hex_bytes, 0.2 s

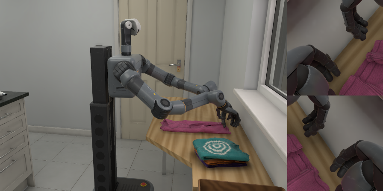R 517 553 1388, 5 100 1, 95 -5 30, 37, tips 16 20 124, 26 74 125, 6 74 125, -15 74 121. L 533 556 1524, 4 100 -3, -87 5 49, 37, tips 17 -20 124, 26 -74 125, 6 -74 125, -15 -74 121. Base. Camera 614, 0 26 97, 100 0 0

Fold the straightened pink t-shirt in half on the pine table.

82782F8588378027E09CB8008008008008008008008008008008008007FE7E38567C87FF8379BE800800800800800800800800800800800800800800800
